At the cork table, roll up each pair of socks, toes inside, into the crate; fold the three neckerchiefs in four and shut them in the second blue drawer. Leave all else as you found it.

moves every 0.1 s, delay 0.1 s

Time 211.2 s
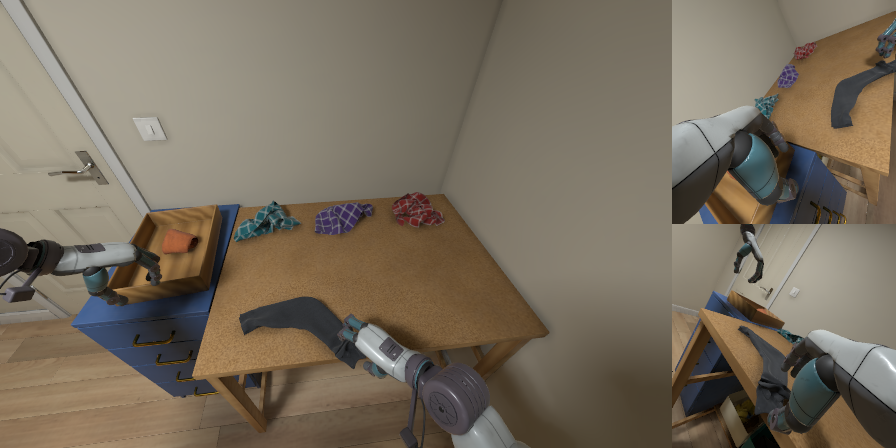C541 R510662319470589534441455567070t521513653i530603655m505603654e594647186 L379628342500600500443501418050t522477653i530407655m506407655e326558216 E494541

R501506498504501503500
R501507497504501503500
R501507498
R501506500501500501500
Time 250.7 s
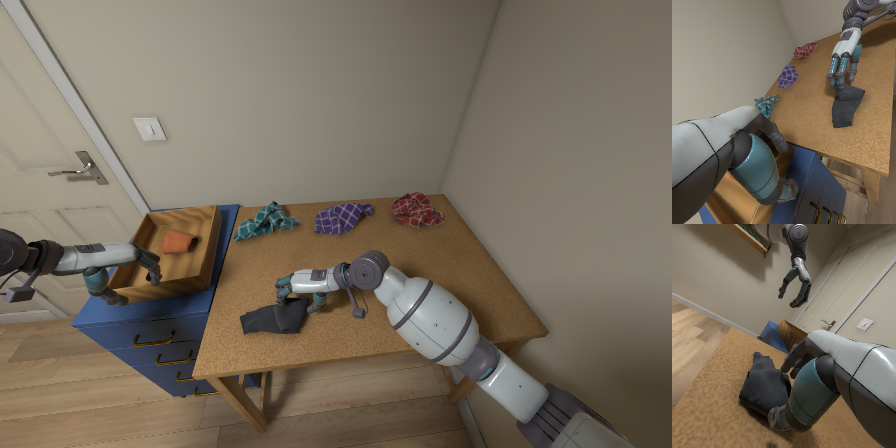C541 R470661350462592506409462515064t521516653i530600655m506600655e598642274 L379628342501600500443501418050t522477653i530407655m506407655e326558216 E494541

R501516499501500504500
R501508500
hold
hold
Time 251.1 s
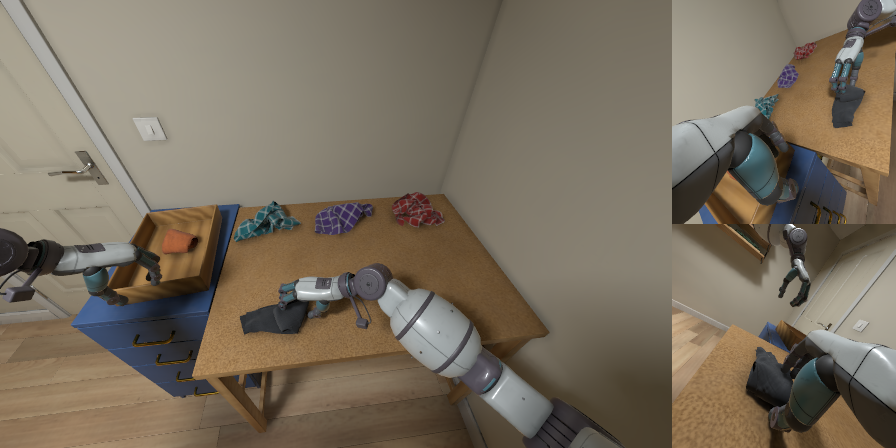C541 R470667350457590507411457515063t522517653i530600655m506600655e599644270 L379628343501600500443501418050t522477653i530407655m506407655e326559216 E494541

Rt499498500
Rt499497500
hold
R499502499t499502500i500497500m500497500
R498503499t500504500m500498500
R497504500t500511499i500493499m500496499
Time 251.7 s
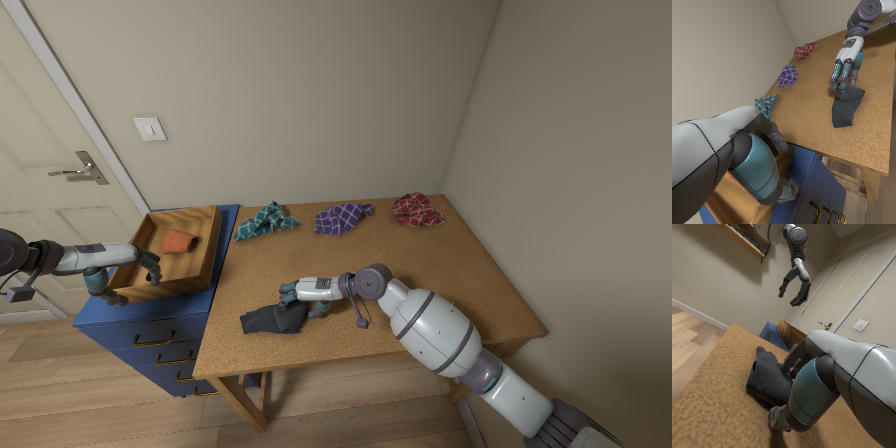C541 R470667350458590507411457515061t521517653i530599655m506599655e599644270 L379628342501600500443500418050t522477653i530407655m506407655e326559216 E494541

R496504500t501520498i500488499m500494499
R496504500t501519498i500488499m500493499
R497502500t502522496i500485498m500490499
R498501500t501517495i500486497m500490498
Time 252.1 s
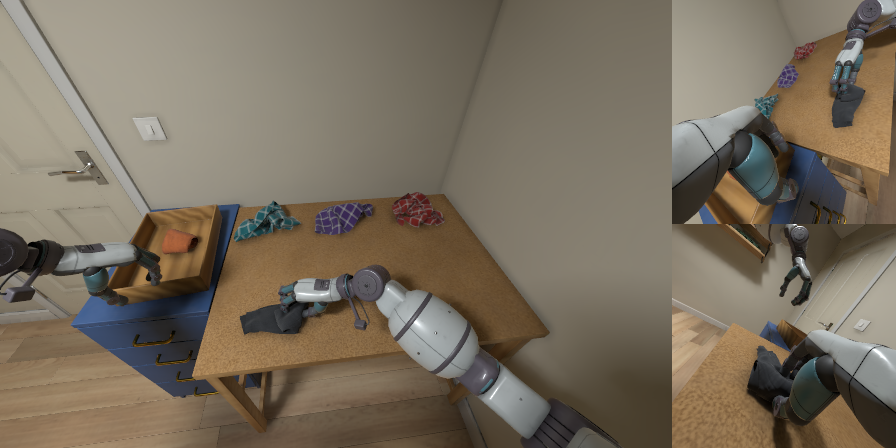C541 R469668350457590507411457515033t522536651i530587654m506593654e598644269 L379628342501600500443500418050t522477653i530407655m506407655e326558216 E494541

R498501500t501514496i500488497m500490498
R498502500t501510497i500490498m500492499
R497502500i500491498m500494499
R497502500t501509498i500490498m500495500
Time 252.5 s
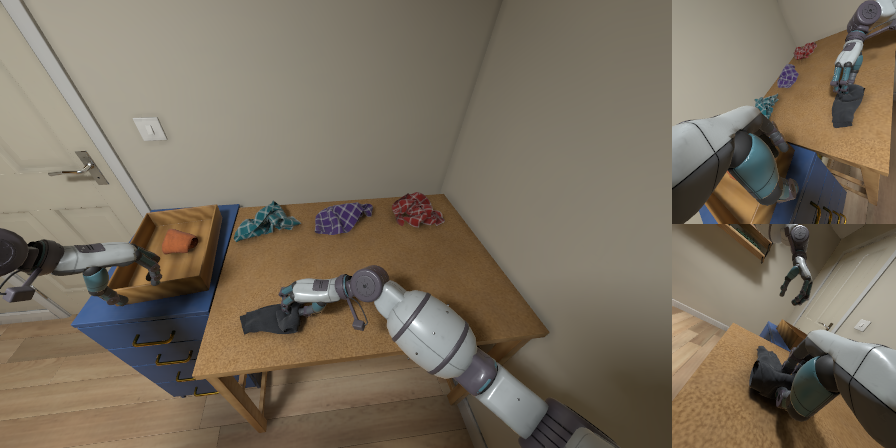C541 R468669350457590507411457515012t523548648i530579652m506582652e597644270 L379628342500600500443500418050t522477653i530407655m506407655e326559216 E494541

R498502500t501510498i499489498m500495500
R498502501m500495500
R497502501t501511497i499488497m501494499
R497503501t501513496i500486496m501494499
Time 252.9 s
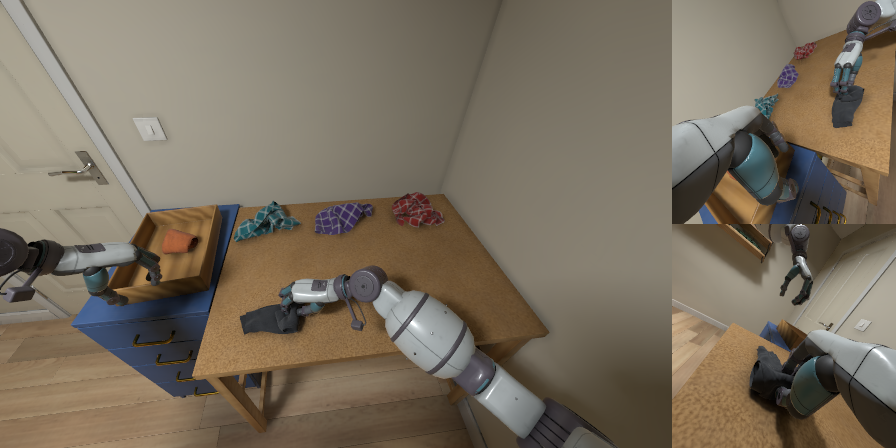C541 R467669350457590507411457515009t523548650i529578653m505578653e596645270 L379628343500600500443500418050t522477653i530407655m506407655e326559216 E494541

R497503500m501494499
R497503500i500486496
R497503500t501514495i500485495m500494498
R497503500t501515495
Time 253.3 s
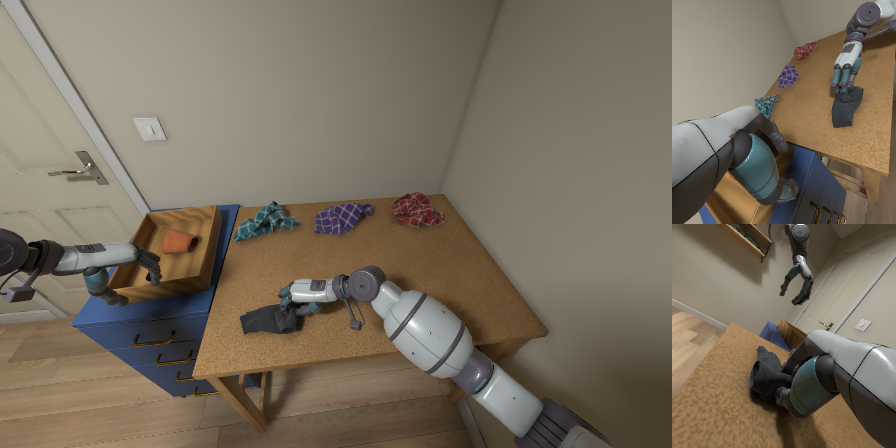C541 R466669350457590507411457515008t523548650i530577654m506576653e596645270 L379628343500600500443500418050t522477653i530407655m506407655e326559216 E494541

hold
R498503500
Ri499485495m500494498
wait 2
R497499500499498497500t501516494i500484495
R496495500499497492500
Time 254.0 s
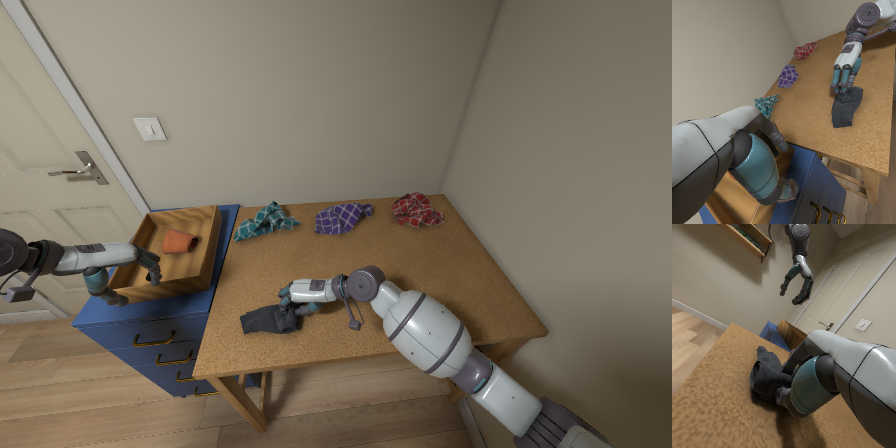C541 R466669350457590507411457515007t523549650i529577654m506575653e595645270 L379628343500600500443500418050t522477653i530407655m506407655e326559216 E494541

R493491500499497488500
R492489500498496486500
R491487500498496485500
R491488500498495484500t501517494i500484495m500495498
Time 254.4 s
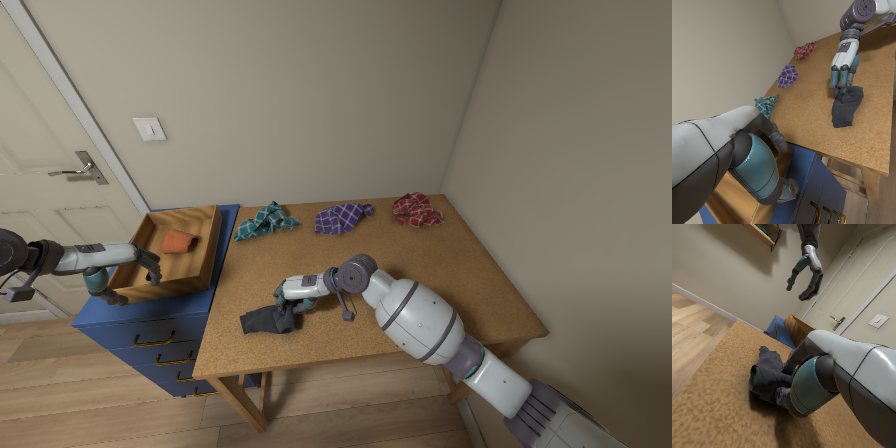C541 R464666350470595504405470512006t523548650i530576654m506574653e593642279 L379628342500600500443500418050t522477653i530407655m506407655e326559216 E494541

R490490498499495484500
R489491498499494485500
R488493498499493485500t501518493m501495498
R486494497500492485500
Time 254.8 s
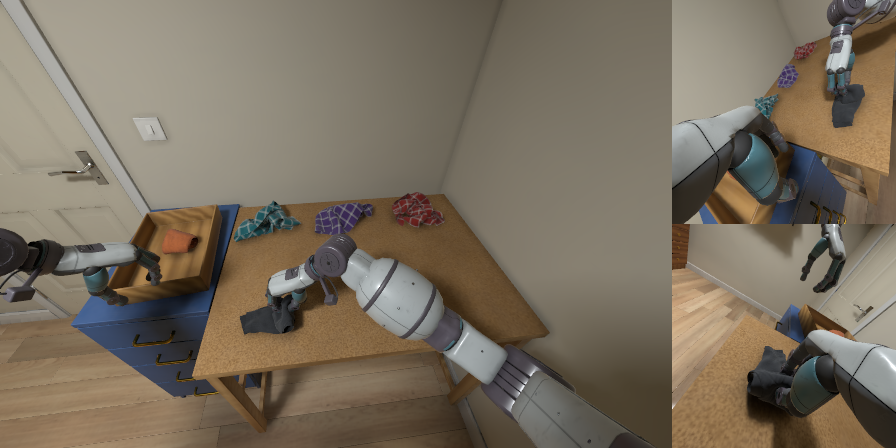C541 R462662349491600501401491505006t523548651i530575654m506573653e585636293 L379628342500600500443500418050t522477653i530407655m506407655e326559216 E494541

R484495497500493485500m501495498
R483495496500493486500
R483497496500493486500t501519493i499484495
R484498495500493485500
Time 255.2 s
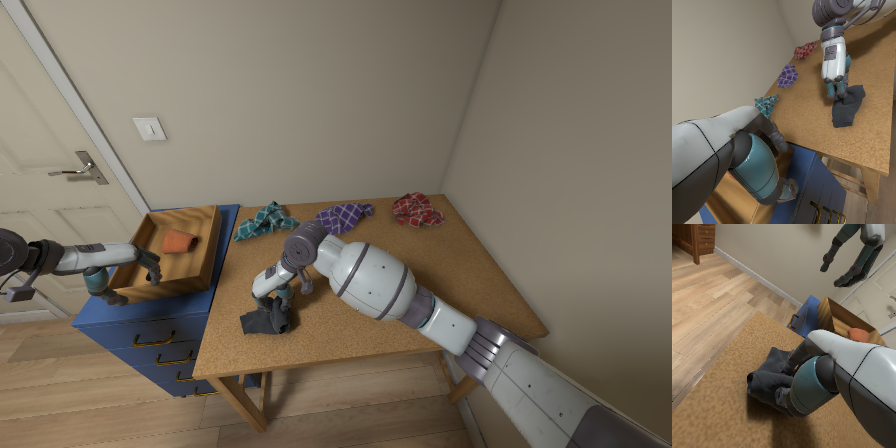C541 R456660348512599501401512495006t523548651i530575654m506573653e574630305 L379628342500600500443500418050t522477653i530407655m506407655e326559216 E494541

R483500495501493485500
R483502496502494485500m500495498
R482505495503494485500
R482507495503494486500t501520492i499484494
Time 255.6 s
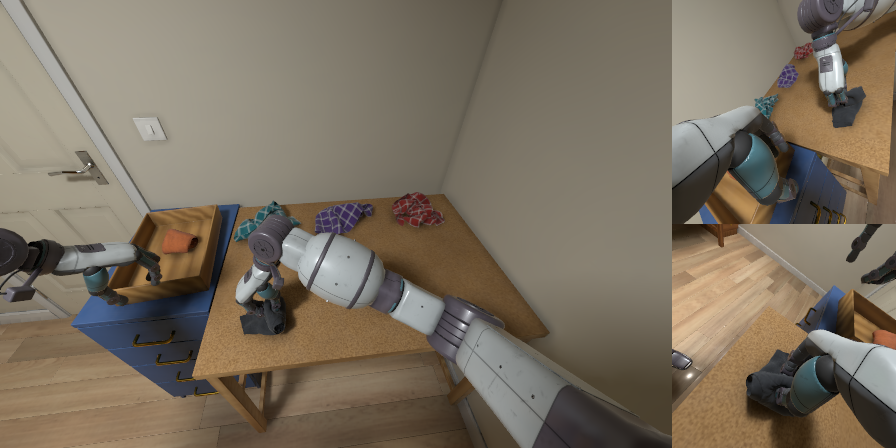C541 R451660346532595505406532487006t523547651i530574654m506572653e560624314 L379628342500600500443500418050t522477653i530407655m506407655e326559216 E494541

R482509494503494486500m500495498
R482511494502495486500
R485509495502496488500e469488508
R489507497502497492500e479487508
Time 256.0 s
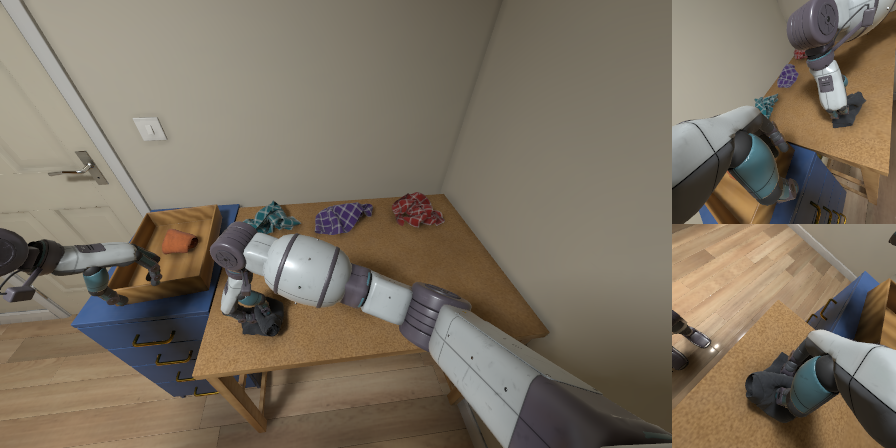C541 R444663345550586511416551481005t523547652i529574654m506571652e545620318 L379628342500600500443500418050t522477653i530407655m506407655e326559216 E494541

R495504499501498496500e491491506
hold
hold
hold
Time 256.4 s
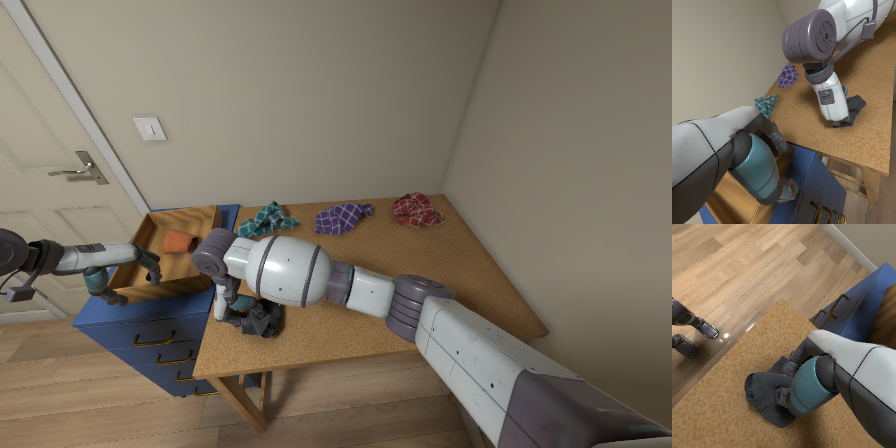C541 R442665344557581514421558479005t523547652i529574654m506571652e539616321 L379628342501600500443500418050t522477653i530407655m506407655e326559216 E494541

hold
hold
R499500499500500503500
R498499499499500506500t501518494i500486495m500496499
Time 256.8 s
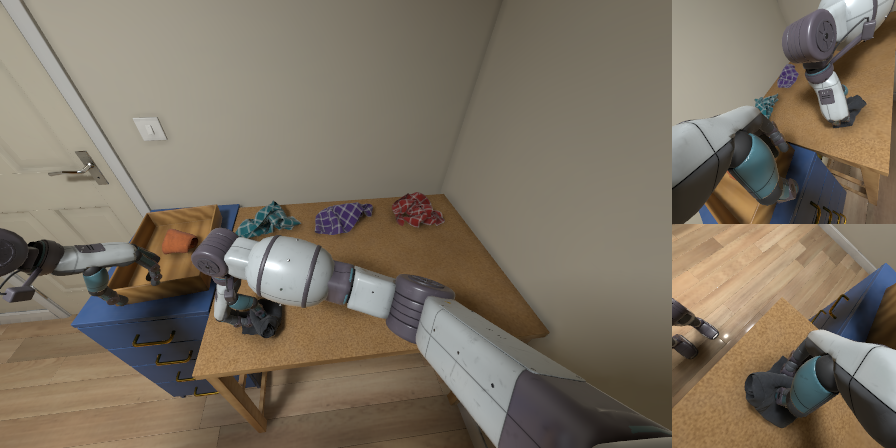C541 R442665344556582514421558479005t523547652i529574654m506571652e539616321 L379628342501600500443500418050t522477653i530407655m506407655e326559216 E494541

R497498499498500510500t500514495i500489496m500498499
R496498499497500512500t500512496i500490497m500498500
R497499499497500513500t500508498i500493498m500499500
R497500499497500513500t499500500i500497499m500502501
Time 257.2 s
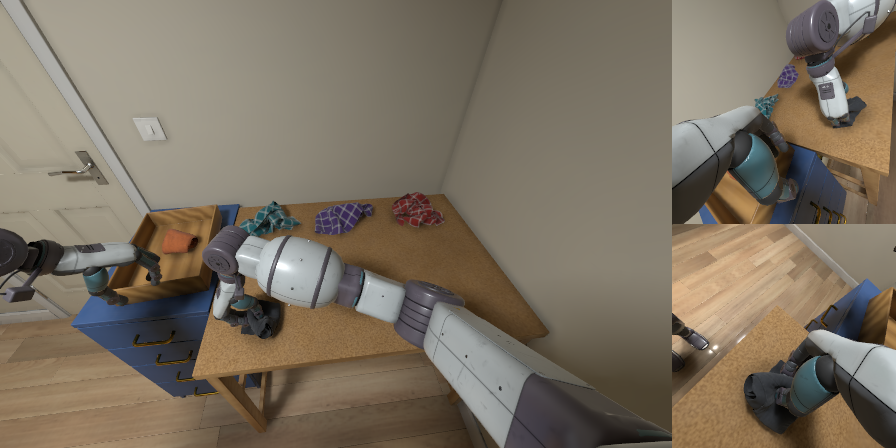C541 R440665343544589512414546478006t523547652i529575654m506572653e544619319 L379628342501600500443501418050t522477653i530407655m506407655e326558216 E494541

R496500499497500513500t499491501i501504500m500507501
R497500499496500513500t499494501i501501500m500503501
R497499499496500513500t499492501i501504500m500505501
R498500500497500513500i500502500m500502500
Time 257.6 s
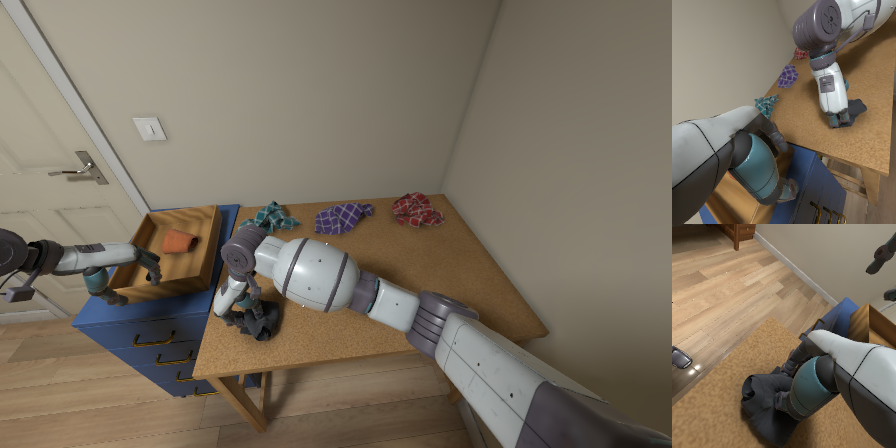C541 R438665342527596507407528476017t522539653i530577655m506577654e550624315 L379628342501600500443501418050t522477653i530407655m506407655e326558216 E494541

R498500500497500513500t499492500i500505500m500505500
R498501500497500513500t500496500i499500500m500501500
R499500500497500513500t500494500i500503500m500503500
R500501500497500512500t500497500i500501500
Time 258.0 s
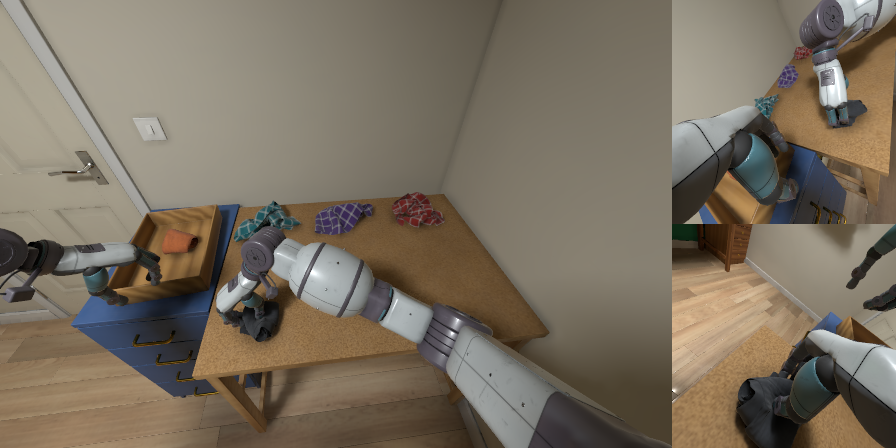C541 R436665342509600503404510476027t521533653i530580655m506580655e556628310 L379628342501600500443501418050t522477653i530407655m506407655e326558216 E494541

R502499500497501511500t500494500i500505500m500505500
R504497501497503510500t500498500i500502500m500502500
R508491502498504509500t500495499i500505500m500504500
R510485502498505508500t500497499i500502500m500502500
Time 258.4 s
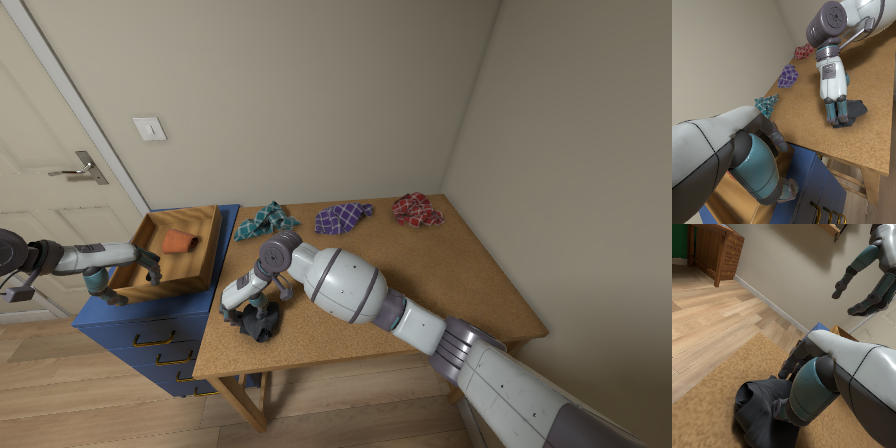C541 R436663342494600499403494478035t521528653i530584655m506584655e562633305 L379628342501600500443501418050t522477653i530407655m506407655e326558216 E494541

R514479503499505508500t500494499i500505500m500505500
R515477503499505508500t500499500i500502500m500503500
R513480503499504506500t500498501i500505500m500506500
R509486503498503504500t501496501i500507500m500507500
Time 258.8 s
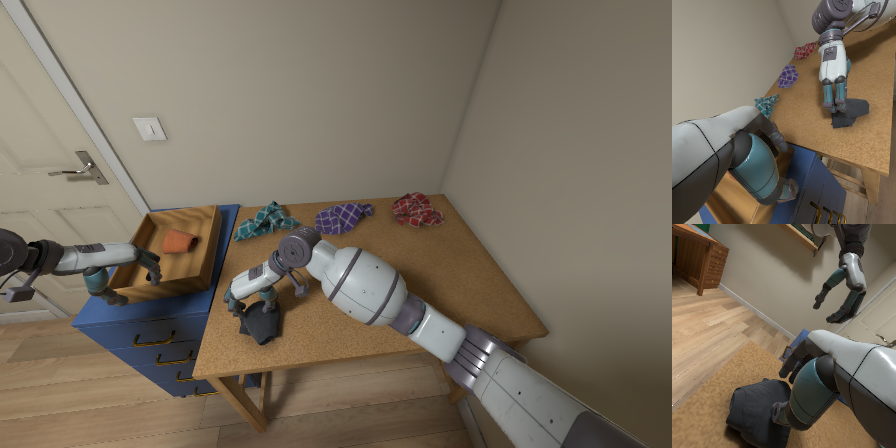C541 R441655344483599499403483485044t521524652i530588655m506588655e570635301 L379628342501600500443501418050t522477653i530407655m506407655e326558216 E494541

R505493502t501493501i500510500m500510500
R502498501500501501500i500508500
Rt500496500
R500500500500500500500
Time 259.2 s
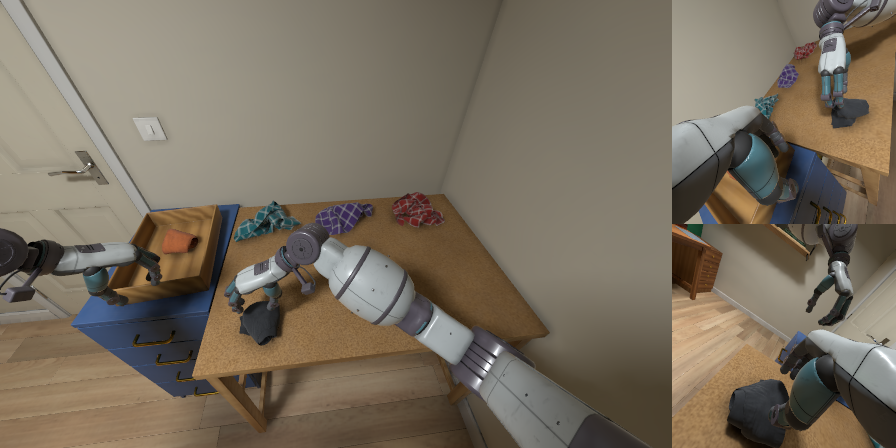C541 R443652344480598498403480487060t522518654i530598655m506598655e573635300 L379628342501600500443500418050t522477653i530407655m506407655e326558216 E494541

hold
hold
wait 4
R502501500500500501500 L491499499500501501500
R505502500500499503500t500499500i500501500m500501500 L480499498500503501500t500501500i500499500m500499500
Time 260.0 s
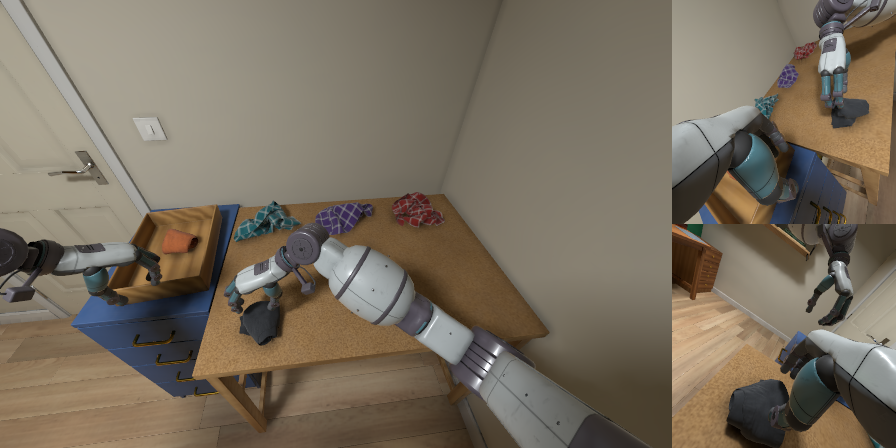C541 R443652344480598498403480487061t522517653i530599655m506599655e573635300 L379628342501600500443500418050t522477653i530407655m506407655e326559216 E494541

R508504501499499504500t500497500i500503500m500503500 L469498497500505500500t500505500i500495500m500495500
R510504502499499505500t500499500i500501500m500501500 L464498495499506500500t500501500i500499500m500499500
R511505502499500505500t500496500i500503500m500503500 L461497495499507500500t500504500i500496500m500496500
R511505502499500505500t500499500i500501500m500501500 L461497496500507500500t500501500i500499500m500499500
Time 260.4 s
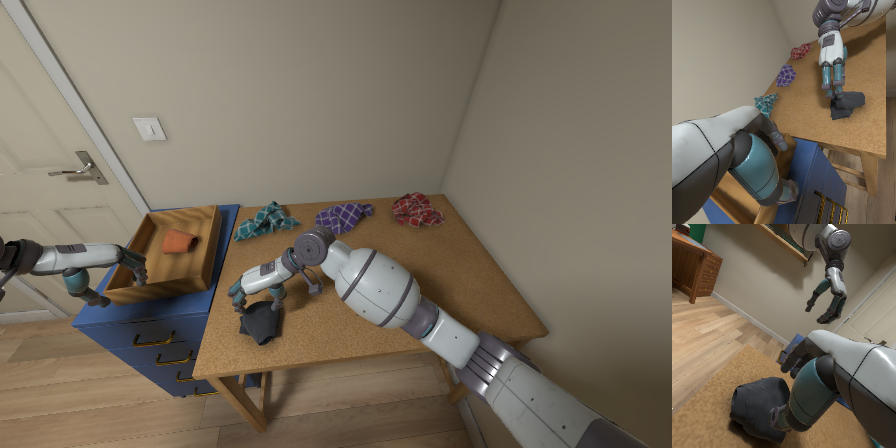C541 R445653344475597497404475486065t521515653i530601655m506601655e576636297 L368627341500600500439500421056t521480653i530404655m506404655e325552214 E494541

R510505501499499505500t500496500i500504500m500504500 L461497496500507500500t500505500i500495500m500496500
R510504501499499505500t500499500i500501500m500501500 L462496496499506501500t500501500i500499500m500499500
R509504501499499504500t500497500i500503500m500503500 L469498496499505501500t500504500i500497500m500497500
R506503501 L478499497500504500500t500506500i500495500m500494500
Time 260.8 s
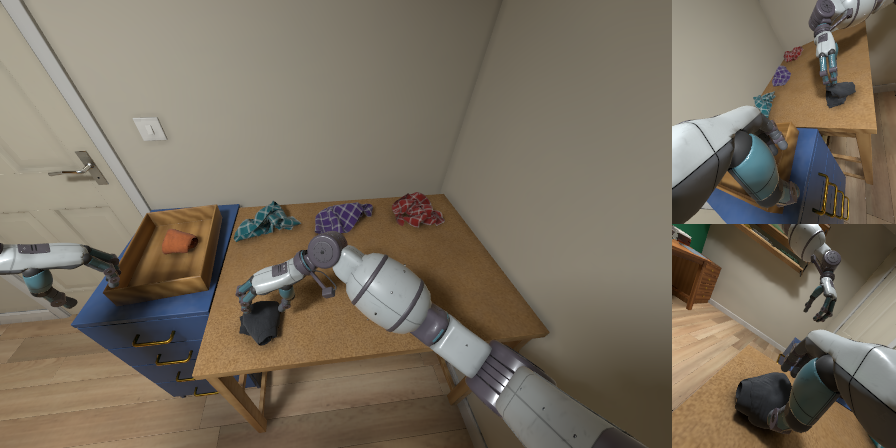C541 R449655345468595495406468486070t521513653i530603655m506604655e580638293 L352626340500600500431500428061t521483653i530401655m506401655e325548214 E494541

R503501501 L489499499t500507500i500493500m500493500
L496500500i500495500m500495500
L500500500499500501500
hold
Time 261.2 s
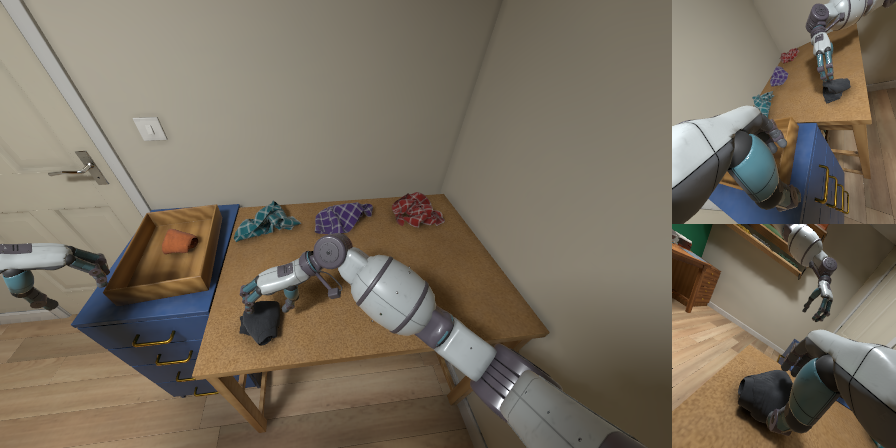C541 R451655345467594495407466485073t521511653i530605655m506605655e582638292 L346626339500600500428500430073t521489653i530395655m506395655e325548214 E494541

hold
R500505500500500501500
R500510500500500503500
R501515500499500504500
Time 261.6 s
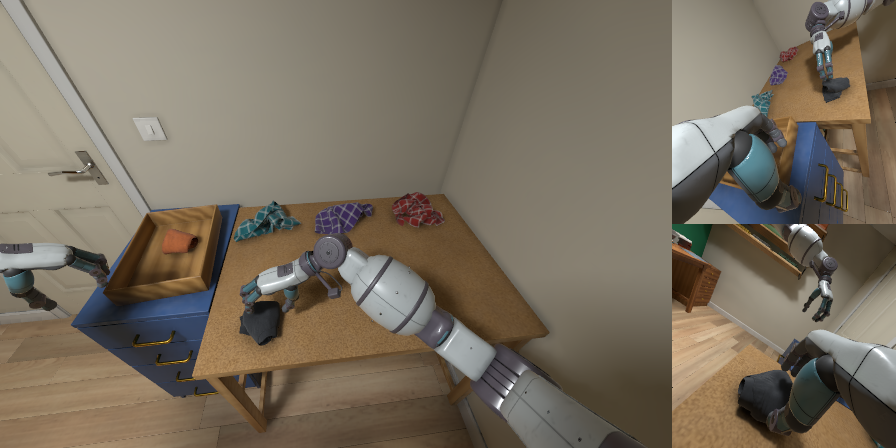C541 R451656345466594495407466485073t521511653i530605655m506605655e582638292 L346626339499600500428499430074t521489653i530395655m506395655e325549214 E494541

R501516500499500504500
R501518500500500505500
R502518500500500505500
R502514500500500504500
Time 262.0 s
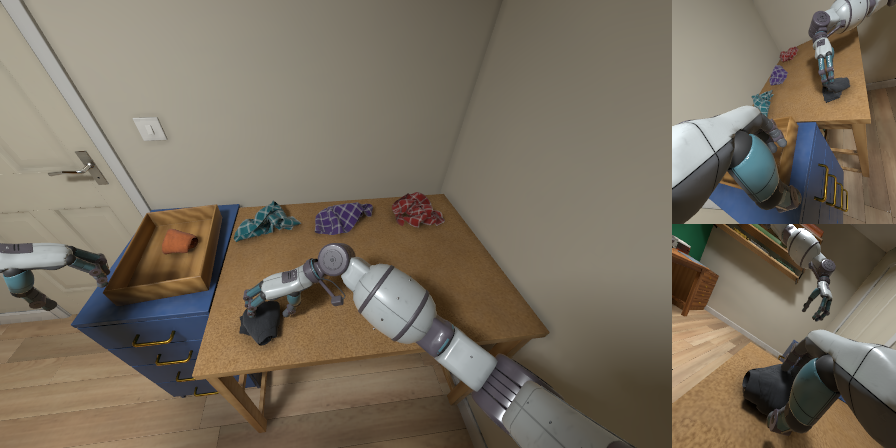C541 R451662345461592494409460486073t521511653i530605655m506605655e582641287 L346625339499600500428499430074t521489653i530395655m506395655e325549214 E494541

R502510500499501503500
R501505500
R500503500500500500500t500499500
hold
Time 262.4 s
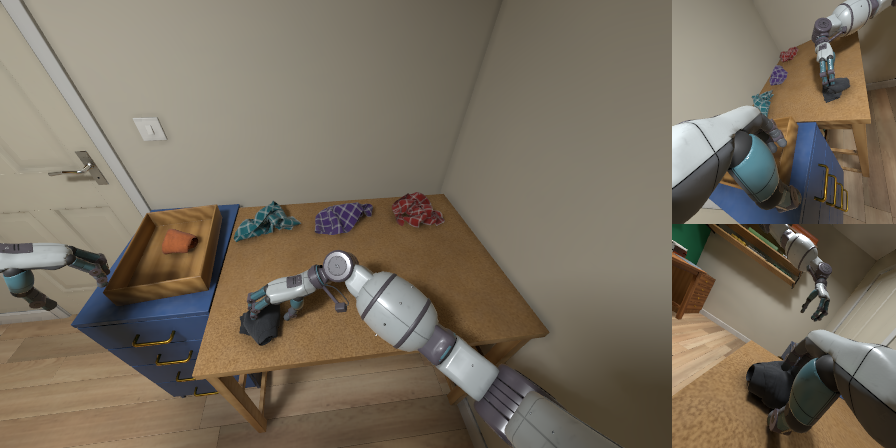C541 R452666345456590494411456487072t521512653i530605655m506605655e582643284 L346625339499600500428499430074t521489653i530395655m506395655e325549214 E494541

Rt500497500
hold
Rt500501500i500498500m500498500
R499504499i500499500m500499500
Rt500507500i500495500m500498500
R498505499t500515499i500490499m500495499
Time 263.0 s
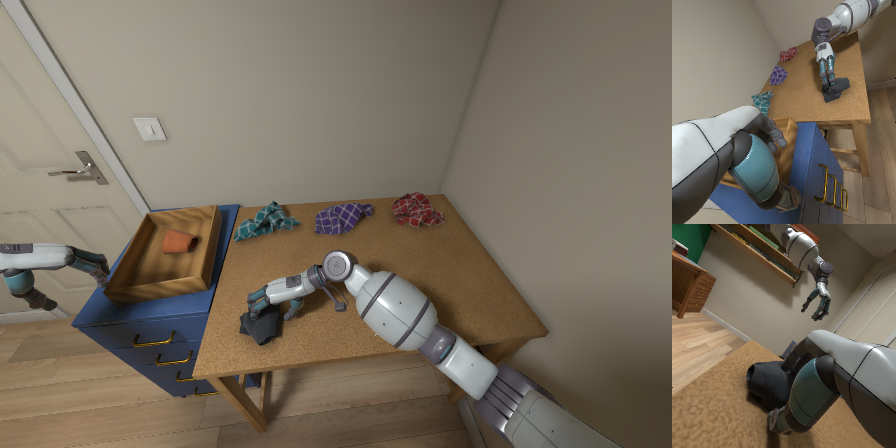C541 R451666345457590494411457486071t522513653i530604655m506604655e582643284 L346625339499600500428499430074t521489653i530395655m506395655e325549214 E494541

R497505499t501518498i500489499m500494499
R496504499t501522497i499485499m500490499
R497502500t501522496i499484498m500489499
R499502500t501518496i500486498m500489499
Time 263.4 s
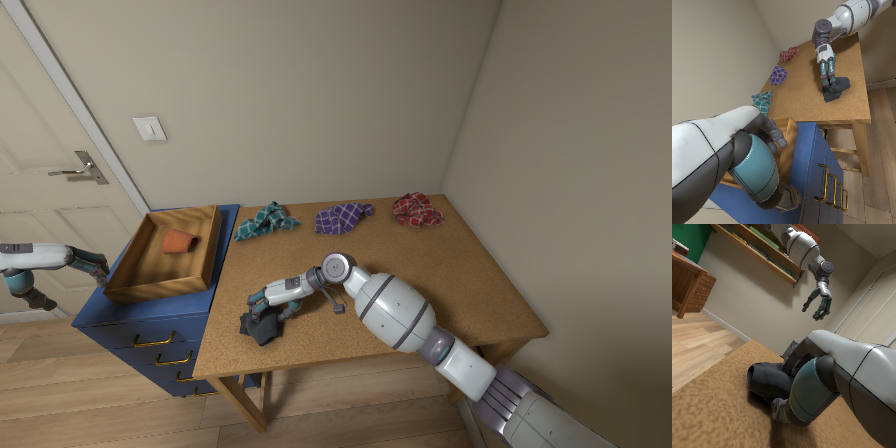C541 R451668345457590494411456486039t522533651i530590654m506596654e581644284 L346626339499600500428499430074t521489653i530395655m506395655e325549214 E494541

R499502500t501514497i500488498m500489499
R498502500t501509498i500491498m500491499
R497502499t500508498i500491498m500492499
R498502499t501509498i500490498m500493499
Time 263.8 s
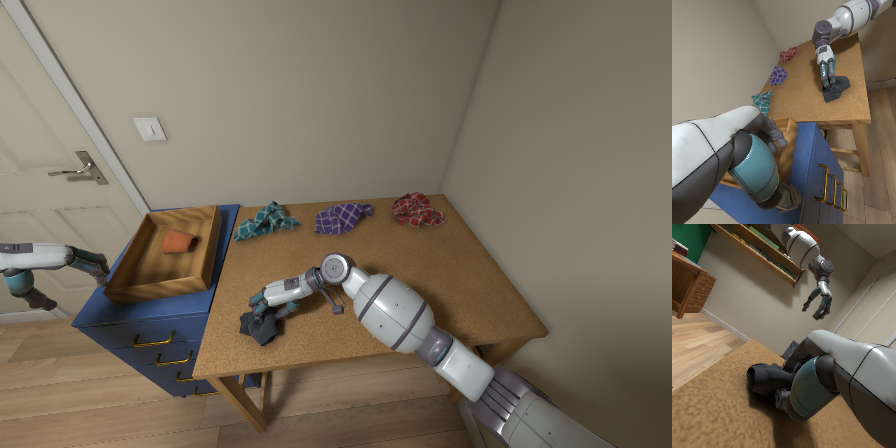C541 R450668345457590494411456486016t523546649i530580653m506584653e580644284 L346625339499600500428499430074t521489653i530395655m506395655e325549214 E494541

R498502499t501509498i500489498
R498502500t501511497i500488497m501494499
R497503500t501512497i500487497m501494499
R497503500t501513496m501493499
